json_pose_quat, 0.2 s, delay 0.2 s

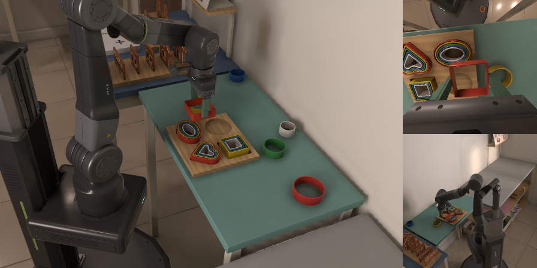R 308 267 86, -1 1 -100, -55 84 1, 77. Base. Camera 480 -819 877, -11 76 -64, 98 18 4
{"arm": {"position": [0.308, 0.267, 0.086], "rotation": [0.004, 0.286, -0.958, -0.006], "gripper": 0.077}, "base": [0.000, 0.000, 0.000]}

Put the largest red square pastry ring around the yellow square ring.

{"arm": {"position": [0.385, 0.209, 0.082], "rotation": [-0.001, 0.291, -0.957, -0.002], "gripper": 0.069}}
